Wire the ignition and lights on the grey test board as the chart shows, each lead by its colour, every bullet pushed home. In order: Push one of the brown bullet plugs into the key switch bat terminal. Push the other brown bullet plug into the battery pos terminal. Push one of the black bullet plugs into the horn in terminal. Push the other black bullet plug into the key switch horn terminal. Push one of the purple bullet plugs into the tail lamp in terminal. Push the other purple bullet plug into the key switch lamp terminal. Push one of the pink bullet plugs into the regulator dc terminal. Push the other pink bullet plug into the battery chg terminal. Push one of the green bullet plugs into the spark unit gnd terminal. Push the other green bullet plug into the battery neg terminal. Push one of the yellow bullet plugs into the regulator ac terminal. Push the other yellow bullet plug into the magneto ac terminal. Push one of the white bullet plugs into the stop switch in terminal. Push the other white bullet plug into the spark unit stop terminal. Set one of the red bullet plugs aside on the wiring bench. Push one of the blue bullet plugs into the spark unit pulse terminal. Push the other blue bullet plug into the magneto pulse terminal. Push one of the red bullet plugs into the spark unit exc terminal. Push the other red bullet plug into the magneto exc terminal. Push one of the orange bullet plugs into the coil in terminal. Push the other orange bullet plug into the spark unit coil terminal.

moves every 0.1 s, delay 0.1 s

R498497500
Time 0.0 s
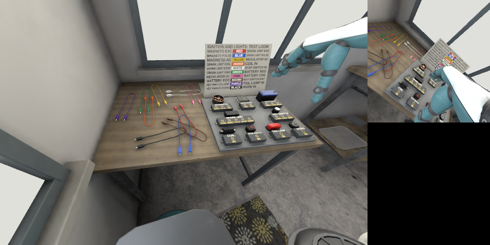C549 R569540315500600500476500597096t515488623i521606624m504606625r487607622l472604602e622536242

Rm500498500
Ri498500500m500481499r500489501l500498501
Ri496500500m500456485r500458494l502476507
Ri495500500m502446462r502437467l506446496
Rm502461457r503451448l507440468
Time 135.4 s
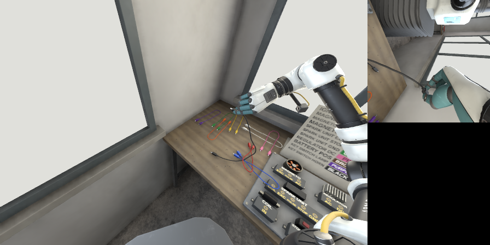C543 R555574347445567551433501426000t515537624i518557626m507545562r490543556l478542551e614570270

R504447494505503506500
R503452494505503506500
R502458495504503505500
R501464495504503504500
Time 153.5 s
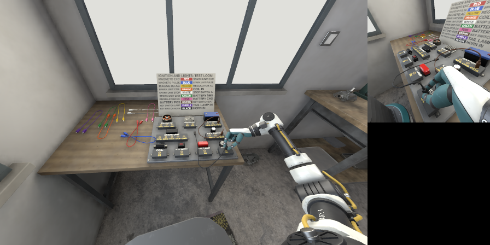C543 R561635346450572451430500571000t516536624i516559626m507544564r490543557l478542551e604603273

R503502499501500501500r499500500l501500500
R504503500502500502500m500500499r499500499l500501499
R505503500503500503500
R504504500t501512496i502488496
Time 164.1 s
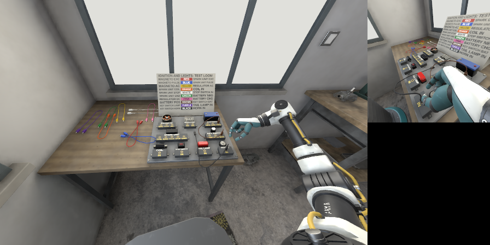C543 R567619351449572454430496571009t515530624i516564625m506544574r490540566l479539560e607595277

R503485501
R502492500
hold
hold
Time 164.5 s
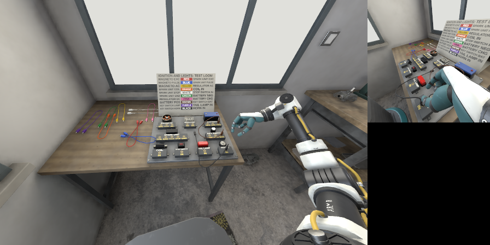C543 R568613352449572453430496571009t515530624i516564625m506544574r490540566l479539560e607593279

hold
hold
hold
R501502499
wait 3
R501499499
R501492499e496496503
R502483499501500501500e495487503
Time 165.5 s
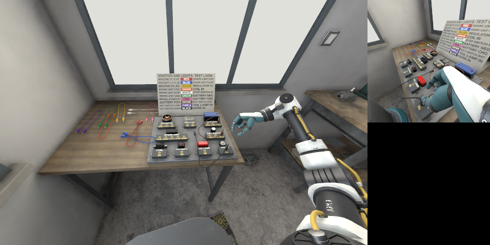C543 R568613352448572453430496571009t515530624i516564625m506544574r490540566l479539560e607593279

R502474499e494480503
R502474498e493480503
R501477499e492482504
R501479499e492482504
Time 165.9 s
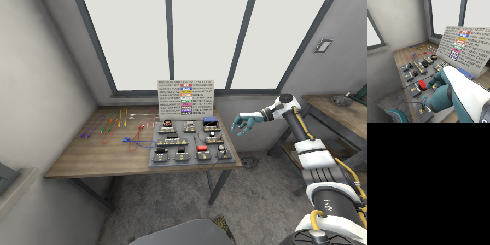C542 R567611355448572454430495571009t515530624i516564625m506544574r490540566l479539560e606594282

R501483499e491483504
R501490499e491487503
hold
R502503499
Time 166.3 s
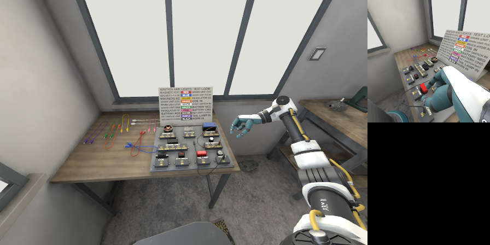C541 R567614357448572454430495571009t515530624i516564625m506544574r490540566l479539560e604595284

hold
R502500499500500500500
hold
R501500499
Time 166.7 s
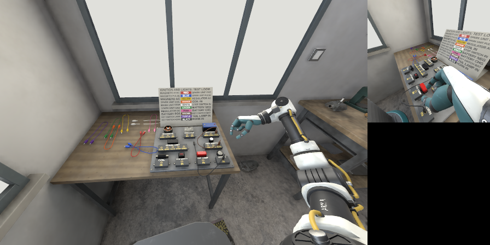C541 R567614357448572454430495571009t515530624i516564625m506544574r490540566l479539560e603595284

R497502500502498498500
R493503502504496495500
R485505505508492491500
R477508507513489488500
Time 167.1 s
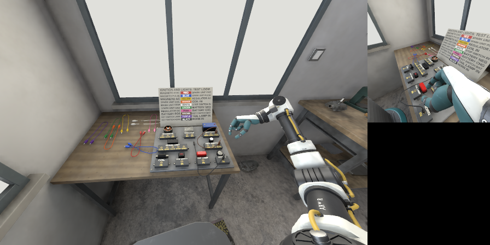C541 R565615358453576455427496569009t515530624i516564625m506544574r490540566l479539560e602596285

R467512511519484485500
R461516513524481483500
R457517514528480483500
R456519514530479484500
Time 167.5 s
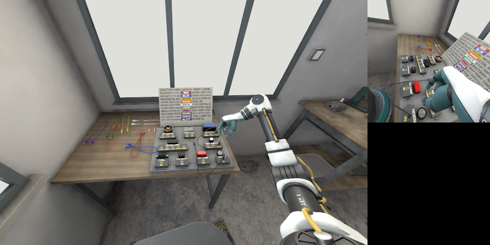C541 R552621363479593470413497550009t515530624i516564625m506544574r490540566l479539560e590603292

R456520514532478486500
R457521514532478489500
R458522514533479491500
R461522513532480494500
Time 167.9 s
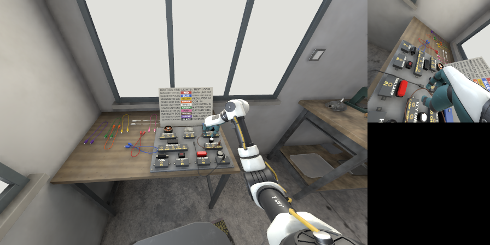C541 R536629371501600509402499521009t515530624i516564625m506544574r490540566l479539560e571615294

R467520511528482496500
R474517509523485498500
R482512507517489500500
R489508504511493500500
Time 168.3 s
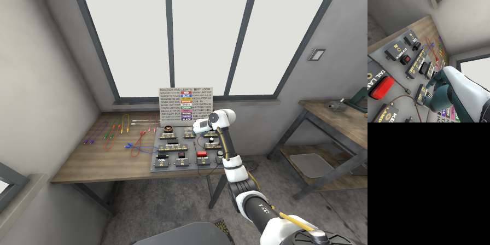C541 R523635377500590544400501498009t515530624i516564625m506544574r490540566l479539560e557624289

R496504502506496500500
hold
hold
hold
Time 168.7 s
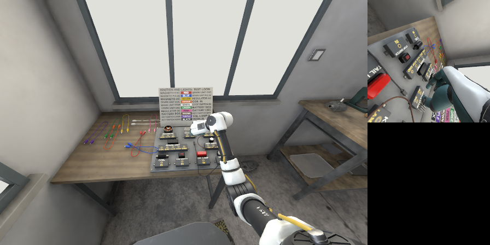C541 R520636379498586551400501493009t515530624i516564625m506544574r490540566l479539560e555626287

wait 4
R501505500t500498500i499502500
R500512501
R497523503
R496531505i500501500
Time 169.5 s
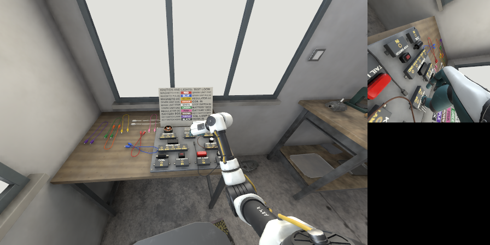C541 R520638379498586550400501493011t515528624i515565625m506544574r490540566l479539560e555626287

R495534506
R496532505
R498527502
R501522500500501500500
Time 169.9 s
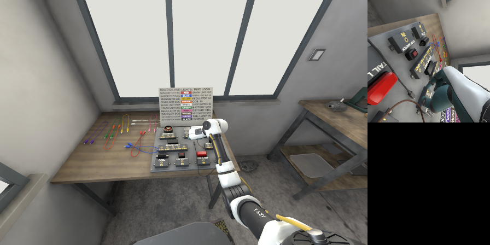C541 R518650382498586550400501493012t515528624i515566625m506544574r490540566l479539560e551627285

R503517499
R505513499
R507510500
R508508500
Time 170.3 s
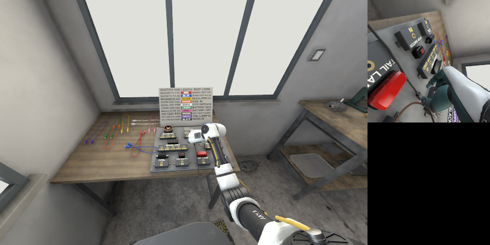C541 R518657382498586550400501494012t515528624i515566625m506544574r490540566l479539560e550628284

R507507500
R505507499
R504506499
R503505499
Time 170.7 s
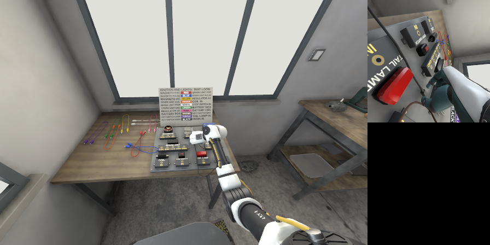C541 R520660382498586550400501494012t515528624i515566625m506544574r490540566l479539560e552628284

hold
hold
hold
Rt500504500i500495500
hold
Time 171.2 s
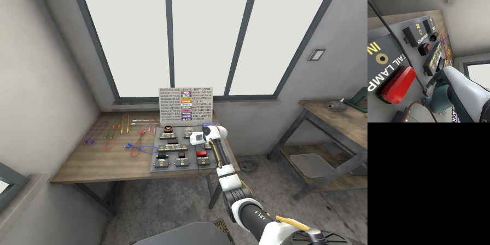C541 R521661382498586550400501494012t515528624i515566625m506544574r490540566l479539560e552628283

Rt500504500i500495500
Rt500503500i501495500
Rt500503500i501495500
Rt500503500i501495500
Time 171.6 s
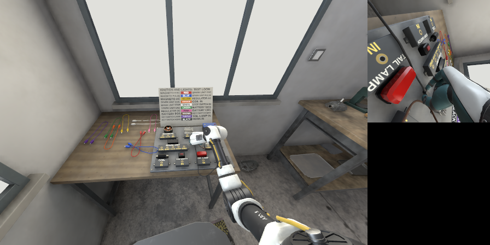C541 R521661382498586550400501494005t515532624i516560626m506544574r490540566l479539560e552628283

Rt500499500i500499500
Rt500506499i501493498m500500499l500500499
Rt501512497i502487496m500500497r500500497l500500497
Rt501515495i502484494
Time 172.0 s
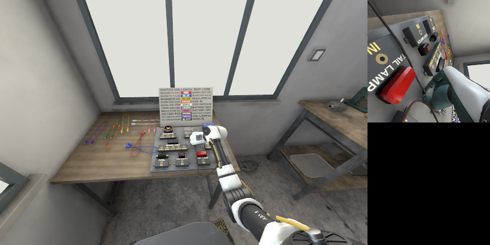C541 R521661382498586550400501494003t515533624i516557626m506544574r490540566l479539559e552628283

Rt501515495m500500497r500500497l501501497
Ri503485494m500500497r500500497l501501498
Rm500500497l501501498
Rm500500497r500500497l500500498
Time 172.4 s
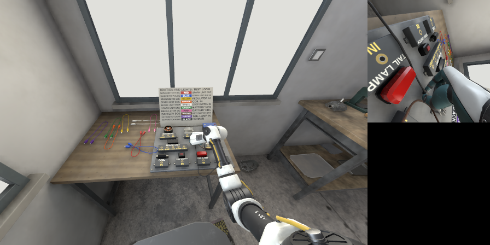C541 R521661382498586550400501494001t515534624i516556626m506544570r490540562l479540556e552628283

hold
Rm500500497r500501497l500500498
R501500500t503522492i503478490m500500497
R501498499t503526489i504474487m500500497l500501498
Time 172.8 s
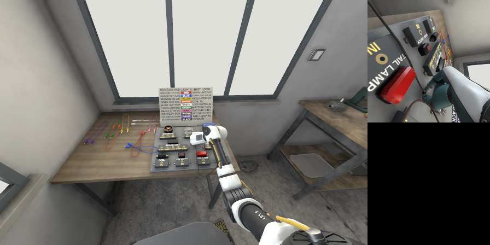C541 R521661382498586550400501494001t515534624i517556626m506544567r490540559l479540553e552628283

R501494499t503527489m500501498r499501499
R502488499m500501498l500501499
R502479500i505473487r500501499
R503469500499501501500
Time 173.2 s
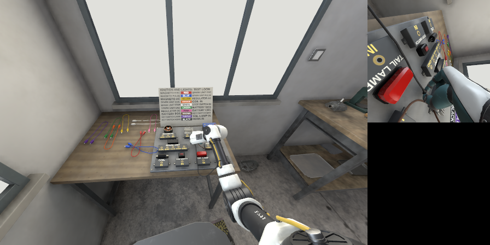C541 R520659382498586550400501494000t514535624i517556626m507545563r490541557l478541551e552628284

R505460500495504500500
R508453500491508500500t504527489r500501499
R512450500486513500500
R516451500481518501500
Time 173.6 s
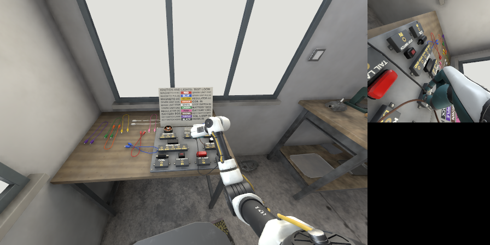C541 R522644382500589545400501499000t514535624i516555626m507545563r490542556l478541551e553625288

R521456500477522503500
R524461501474525506500
R527470500472527509500
R528478500472528511500
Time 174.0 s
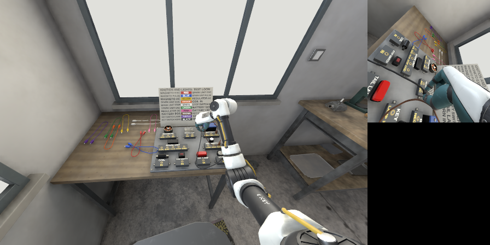C541 R529627381505598517404500526000t514535624i516555626m507545563r490543556l478541551e557615299

R529487499473528514500
R528494499475527516500
R530502498477528519500
R530510498478528521500
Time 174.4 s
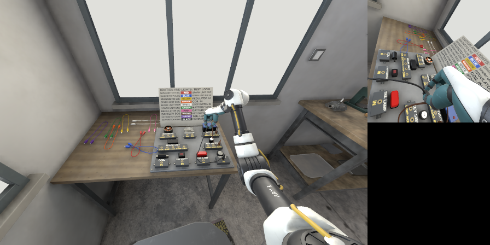C541 R538620380486597481420500560000t514535624i516555626m507545563r490543556l478541551e567607303

R529521497481526521500
R526529496485523520500
R521535496489519517500
R516539496493514513500
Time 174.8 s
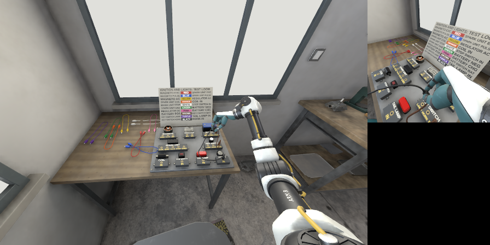C541 R547625378452582469445500584000t514535624i516555626m507545563r490543556l478541551e582606296

R511539498496509508500
R506538498498504504500
R503533498
R502528498
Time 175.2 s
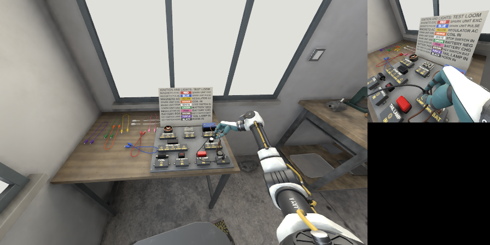C541 R551640378437572471458500591000t513535624i516555626m507545563r490543556l478541551e585610290

R502521499
R501514499
R501508499
hold
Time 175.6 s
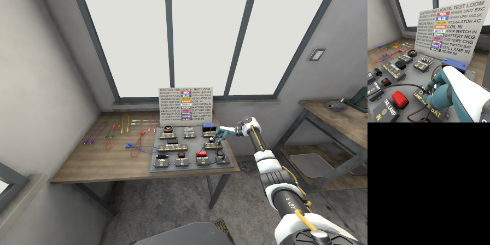C541 R551648377437572471458500591000t513535624i516555626m507545563r490543556l478541551e583611291

R502502500
hold
hold
R501501499
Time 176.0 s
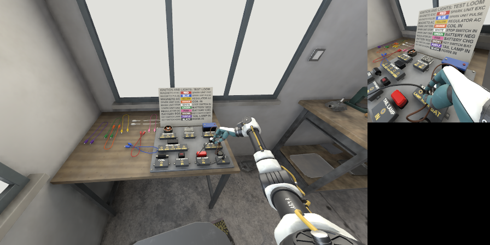C541 R552649377437572471458500591000t514535624i516555626m507545563r490543556l478541551e582611291

hold
hold
R501503499
R500505499
R499507499
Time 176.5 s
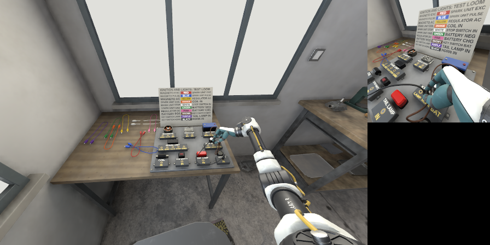C541 R551649377437572471458500591000t514535624i516555626m507545563r490543556l478541551e582611291

R500508500
R500507500
R501506500
hold
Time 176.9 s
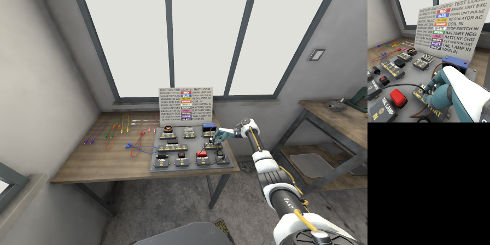C541 R551652378437572471458500591000t514535624i516555626m507545563r490543556l478541551e581612291

hold
R501503499
hold
R502503499t504525490i505475488
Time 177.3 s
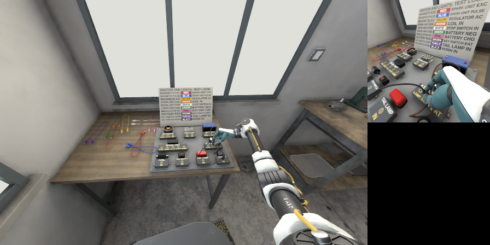C541 R551652378438572471458500591000t514535624i516555626m507545563r490543556l478541551e581612291

R503503500499500500500
R503504500t503524491i504476489
R504505501499500500500
R504505500499500500500t503523491i504477489
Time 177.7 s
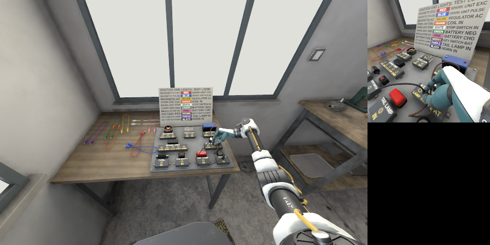C541 R551652378438572470458501591000t515535624i517555626m507545563r490543556l478541551e581612292

R503505500
R502505500i503477490
hold
R503504499
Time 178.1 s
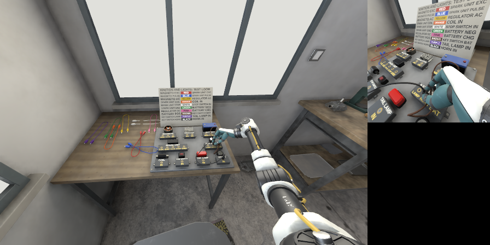C541 R552653378438572470458502591001t516534624i516555626m507545563r490543556l478541551e580611293

hold
hold
hold
R504505498t502526489i505474487
R505506497t503530487i506470485
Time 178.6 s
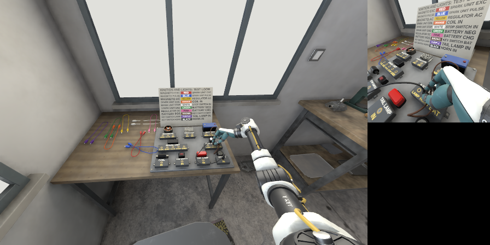C541 R552653378438572470458502591001t516534624i516555626m507545563r490543556l478541551e580611293

R505507497t503531486i506470484
R504508497i506469484
hold
hold
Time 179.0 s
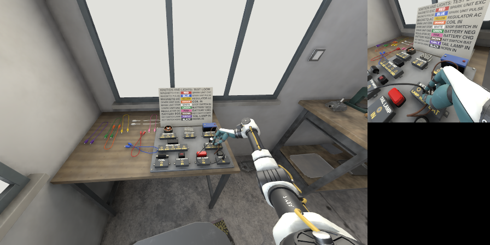C541 R552653378437572470458501591000t515535624i517555626m507545563r490543556l478541551e581611293

hold
hold
R503506497t503530487i505470485
R502505498t503528488i505473486
